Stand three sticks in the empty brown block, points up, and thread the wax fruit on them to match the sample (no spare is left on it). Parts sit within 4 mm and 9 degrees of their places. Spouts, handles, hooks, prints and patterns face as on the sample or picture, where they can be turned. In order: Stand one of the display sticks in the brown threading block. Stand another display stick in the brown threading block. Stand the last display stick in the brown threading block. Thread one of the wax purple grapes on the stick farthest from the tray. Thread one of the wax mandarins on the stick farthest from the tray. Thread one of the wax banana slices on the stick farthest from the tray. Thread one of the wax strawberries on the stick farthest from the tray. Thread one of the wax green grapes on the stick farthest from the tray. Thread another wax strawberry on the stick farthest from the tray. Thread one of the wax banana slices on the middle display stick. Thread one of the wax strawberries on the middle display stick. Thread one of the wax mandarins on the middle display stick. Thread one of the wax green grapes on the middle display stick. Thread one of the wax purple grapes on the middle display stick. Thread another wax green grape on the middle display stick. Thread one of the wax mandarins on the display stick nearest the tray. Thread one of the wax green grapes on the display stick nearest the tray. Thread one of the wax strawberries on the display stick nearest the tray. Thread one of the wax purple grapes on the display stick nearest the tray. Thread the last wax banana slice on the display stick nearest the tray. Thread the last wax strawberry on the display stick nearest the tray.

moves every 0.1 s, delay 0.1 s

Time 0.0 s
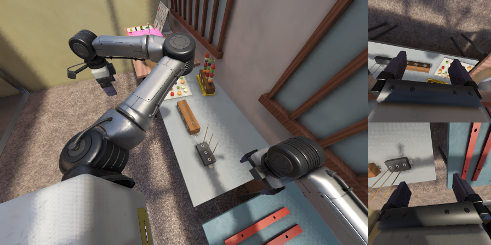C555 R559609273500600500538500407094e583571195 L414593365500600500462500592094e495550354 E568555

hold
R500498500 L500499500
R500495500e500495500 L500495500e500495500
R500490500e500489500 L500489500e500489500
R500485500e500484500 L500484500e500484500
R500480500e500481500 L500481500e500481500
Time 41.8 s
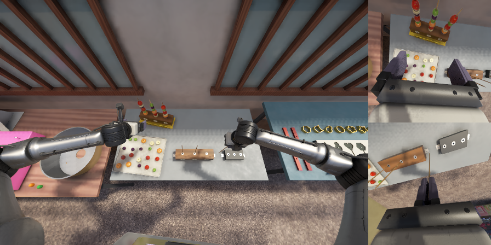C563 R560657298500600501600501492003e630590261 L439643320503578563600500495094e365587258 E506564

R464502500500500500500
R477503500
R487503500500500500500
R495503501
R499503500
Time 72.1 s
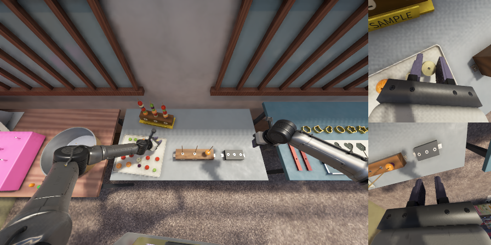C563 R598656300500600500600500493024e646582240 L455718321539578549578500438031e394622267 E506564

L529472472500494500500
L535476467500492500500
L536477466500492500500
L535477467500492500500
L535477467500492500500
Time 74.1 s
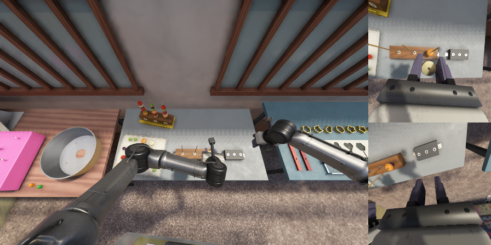C563 R598656300500600500600500493024e646582240 L538659290505578562600500492031e454634275 E506564

L510498502
L504502501
L501503500
L500502500
hold
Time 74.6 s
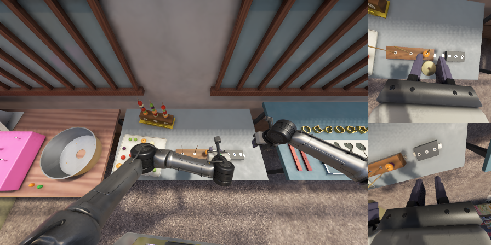C563 R598656300500600500600500493024e646582240 L542658291504577563600500494031e460632275 E506564

hold
L500500508
L501500517500499500500
L502501523
L502501523
L501502517
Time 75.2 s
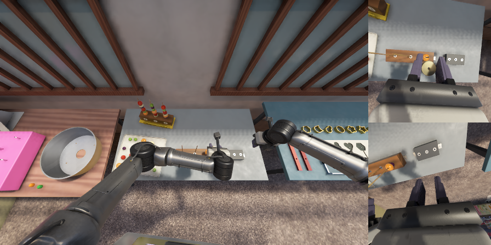C563 R598656300500600500600500493024e646582240 L543659297503578563600500494031e460631276 E506564

L501504509
L500506503
L500508500
L500516500
L500524500
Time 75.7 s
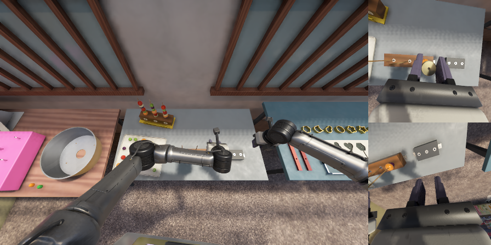C563 R598656300500600500600500493024e646582240 L543661302503577563600500494031e460630277 E506564

L500534499
L500543500
L500547500
L500547500
L500545499
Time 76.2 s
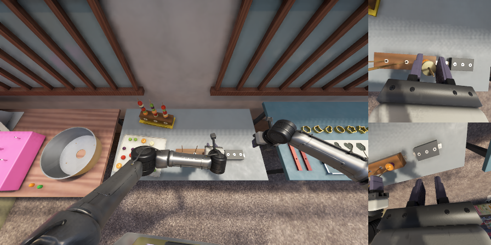C563 R598656300500600500600500493024e646582240 L543681303503577563600501495031e460635272 E506564

L500540499
L501529499
L500519500
L500508500
L500502500
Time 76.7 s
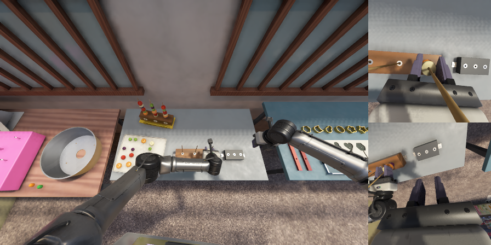C563 R598656300500600500600500493024e646582240 L543700302503577563600500494031e464639266 E506564

hold
hold
hold
L500500500500500500511
hold
hold
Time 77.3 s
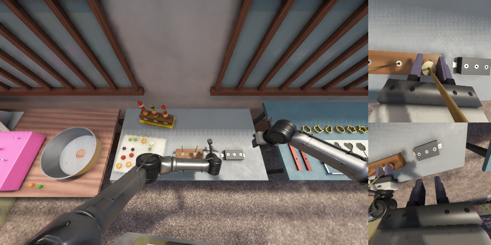C563 R598656300500600500600500493024e646582240 L543700302503577563600500494031e464639265 E506564

hold
hold
hold
L499499495
L499498486
L496497475
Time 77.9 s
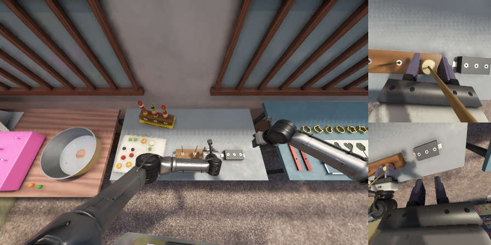C563 R598656300500600500600500493024e646582240 L543700301503577563600500494042e464639265 E506564

L493497465
L483499466500497500500
L470502475500494500500
L458505488500492500500
L450508496500490500500
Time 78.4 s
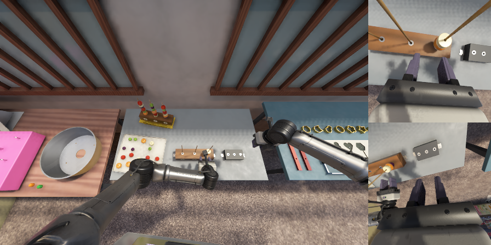C563 R598656300500600500600500493024e646582240 L533700285500578563600500500042e456644260 E506564

L446509500500489500500
L445510500500489500500
L445510501500489500500
L445509503500489500500
L446509505500489501500
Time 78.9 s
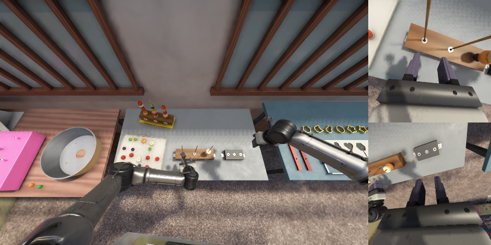C563 R598656300500600500600500493024e646582240 L504705284488578562598499520042e433647256 E506564

L446509506500489501500
L446509507500489500500e463492496
L446509508500489500500
L447509510500489500500
L447510511500489500500
